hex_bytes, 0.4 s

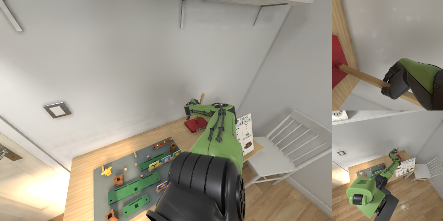R 277 545 746, 85 39 37, -39 -2 92, 11, tips 17 32 124, 23 58 125, 7 57 125, -11 43 56. Base. Head -60 39. Camera 788, 0 63 78, 100 0 0

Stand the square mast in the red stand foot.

8127FD7FE800800800FFF800800800800800800800800800800800800800800800800800
